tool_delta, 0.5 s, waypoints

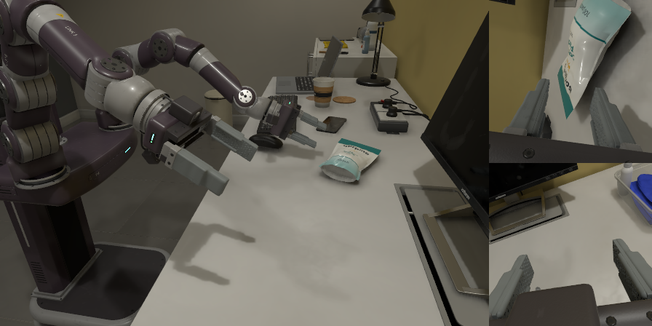R -22 222 445, 82 46 -34, -40 3 -92, 94. L 191 365 907, 89 41 -20, -40 91 9, 48. Camera 448, -1 44 90, 100 3 0

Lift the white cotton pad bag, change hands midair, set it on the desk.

R500500500 L430494525508523510500
